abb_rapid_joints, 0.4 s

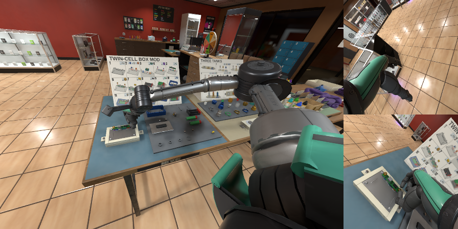R joints 121 58 -120 118 56 -59 75, 534 -195 37, 5 1 -100, 100 -4 5, 3, tips 18 34 105, 19 60 108, 6 44 72, -10 41 65, -22 40 58. L joints 109 68 -61 106 69 -112 58, 477 360 297, 0 0 -100, -85 -53 0, 96, tips 15 12 123, 21 -106 124, 4 -106 125, -13 -107 122, -28 -104 102. Torso joints 233. Base. Head -40 30. Camera 130 -58 400, 59 -56 -58, -64 -76 9
T_ROB_R: MoveAbsJ [120.9,58.0,-120.1,118.3,56.0,-58.6,75.2], vmax, fine, tool0;
T_ROB_R: g_MoveTo 3.1;
T_ROB_R: Set_thumb [18.2,34.0,105.3];
T_ROB_R: Set_index [18.6,59.9,107.8];
T_ROB_R: Set_middle [6.4,44.4,72.4];
T_ROB_R: Set_ring [-10.2,40.9,64.7];
T_ROB_R: Set_little [-21.9,40.1,58.5];
T_ROB_L: MoveAbsJ [109.2,67.7,-60.7,106.1,68.7,-111.5,57.8], vmax, fine, tool0;
T_ROB_L: g_MoveTo 96.0;
T_ROB_L: Set_thumb [15.1,12.0,123.1];
T_ROB_L: Set_index [21.1,-105.7,124.2];
T_ROB_L: Set_middle [4.0,-106.2,125.3];
T_ROB_L: Set_ring [-12.5,-106.9,121.5];
T_ROB_L: Set_little [-28.1,-104.4,102.2];
Set_torso [233.0];
Set_base [0.0,0.0,0.0];
Set_head [-40.3,29.9];

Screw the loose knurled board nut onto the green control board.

T_ROB_R: g_MoveTo 0.2;
T_ROB_R: Set_thumb [9.0,36.8,105.6];
T_ROB_R: Set_index [27.4,54.5,106.9];
T_ROB_R: Set_middle [6.4,44.3,71.8];
T_ROB_R: Set_ring [-10.2,40.9,64.1];
T_ROB_R: Set_little [-21.7,40.1,58.6];
